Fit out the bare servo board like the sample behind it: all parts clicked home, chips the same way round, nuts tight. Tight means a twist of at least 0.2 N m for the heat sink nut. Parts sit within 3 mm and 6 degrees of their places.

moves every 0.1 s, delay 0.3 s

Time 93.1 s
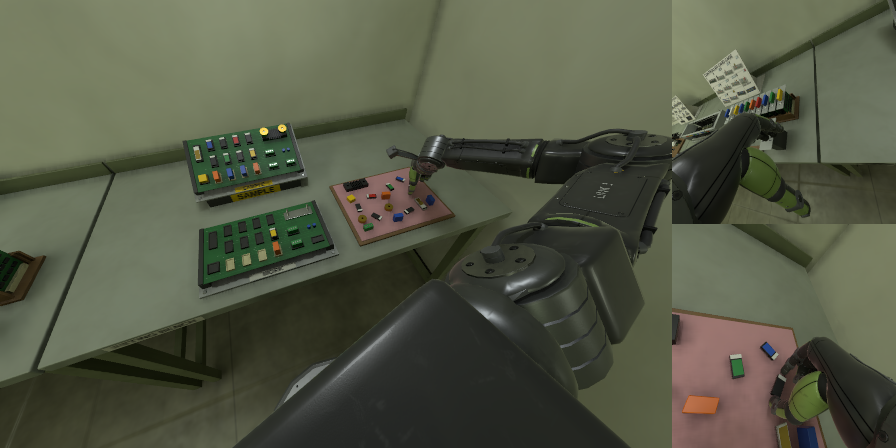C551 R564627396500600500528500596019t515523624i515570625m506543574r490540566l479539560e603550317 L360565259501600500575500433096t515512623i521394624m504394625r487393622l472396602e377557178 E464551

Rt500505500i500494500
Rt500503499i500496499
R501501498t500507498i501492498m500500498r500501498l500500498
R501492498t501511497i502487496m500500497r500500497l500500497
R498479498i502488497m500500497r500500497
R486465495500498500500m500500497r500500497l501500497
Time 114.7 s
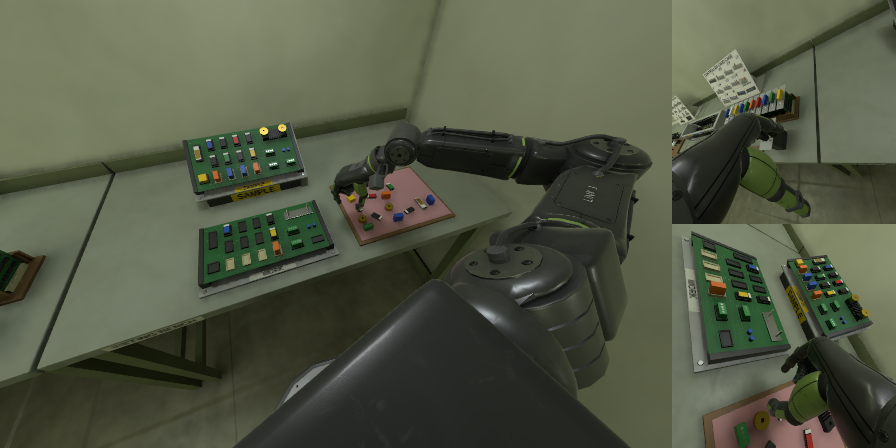C551 R518611362500600500414500550026t515518624i515575625m506543574r490540566l479539560e603550317 L360564259501600500575500433096t515512623i521394624m504394625r487393622l472396602e377557178 E464551

R517518503500504499500
R505514500
R501504500
R500500500500500500500
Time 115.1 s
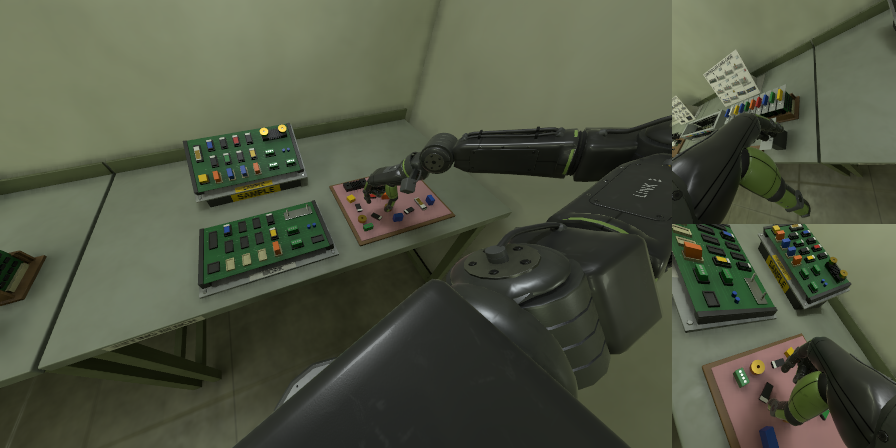C551 R531617364501600499419501559026t515518624i515575625m506543574r490540566l479539560e607541309 L360565259500600500575500433096t515512623i521394624m504394625r487393622l472396602e377557178 E464551

hold
R500500499
R500507500500501500500
R499515500t500502500i500499500
R499517500500501500500t500506499i500495499m500500499r500500499l500500499
